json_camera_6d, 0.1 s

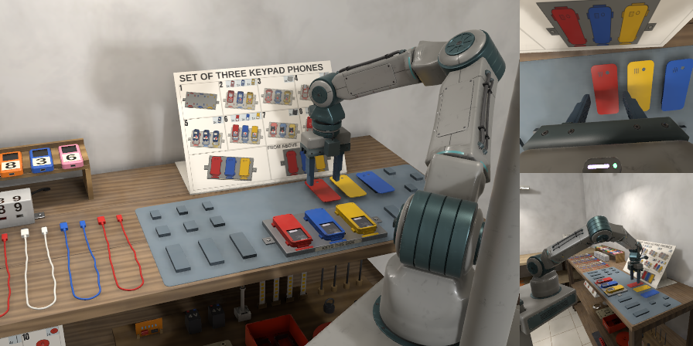R 155 12 1496, -1 89 45, 93 -15 32, 59. Base. Camera 716, 2 -90 -44
{"arm": {"position": [0.155, 0.012, 1.496], "rotation": [-0.357, -0.422, 0.833, 0.934, -0.155, 0.322], "gripper": 0.059}, "base": [0.000, 0.000, 0.000]}

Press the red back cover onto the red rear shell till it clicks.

{"arm": {"position": [0.154, 0.022, 1.502], "rotation": [-0.357, -0.422, 0.833, 0.934, -0.155, 0.322], "gripper": 0.059}, "base": [0.000, 0.000, 0.000]}
